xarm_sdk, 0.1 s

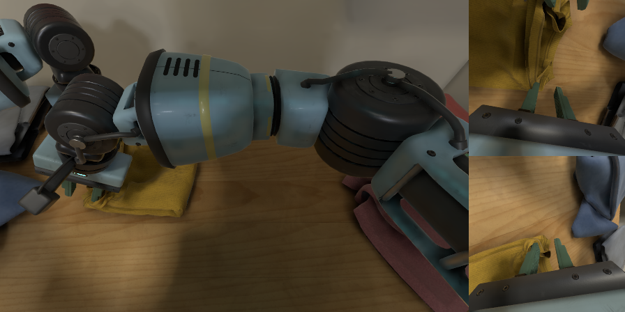R 415 270 46, -1 51 -86, 2 86 51, 30. L 551 277 45, 0 13 -99, 1 99 13, 30. Base. Head 0 52. Camera 221 0 398, 62 0 -79, 0 -100 0
right.set_servo_cartesian([415.2, 270.3, 46.0, 149.5, -1.0, 179.4])
right.set_gripper_position(232)
left.set_servo_cartesian([550.8, 277.2, 45.4, 172.6, -0.1, 179.4])
left.set_gripper_position(235)
base.move(0.0, 0.0, 0.0)
head.move(-0.1, 52.0)

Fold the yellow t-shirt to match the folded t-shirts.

right.set_servo_cartesian([414.8, 269.2, 78.8, 147.7, -0.8, 179.4])
left.set_servo_cartesian([549.7, 281.8, 78.3, 172.5, -0.1, 179.5])
base.move(-0.1, 0.0, 0.0)
